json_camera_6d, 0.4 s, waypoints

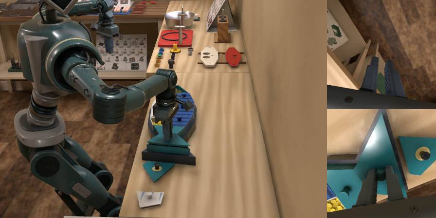R 16 90 1504, 5 89 45, -34 43 -83, 16. L -247 -269 2026, 4 89 46, -69 -31 66, 12. Base. Camera 847, -4 -89 -45
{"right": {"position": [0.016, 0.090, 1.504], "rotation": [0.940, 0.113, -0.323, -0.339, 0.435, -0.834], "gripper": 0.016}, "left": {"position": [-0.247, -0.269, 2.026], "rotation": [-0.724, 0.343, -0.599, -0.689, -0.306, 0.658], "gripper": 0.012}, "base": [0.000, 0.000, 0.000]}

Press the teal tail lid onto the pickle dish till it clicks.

{"right": {"position": [0.014, 0.099, 1.509], "rotation": [0.939, 0.114, -0.324, -0.340, 0.435, -0.834], "gripper": 0.000}, "left": {"position": [-0.247, -0.270, 2.026], "rotation": [-0.725, 0.338, -0.600, -0.688, -0.299, 0.662], "gripper": 0.012}, "base": [0.000, 0.000, 0.000]}
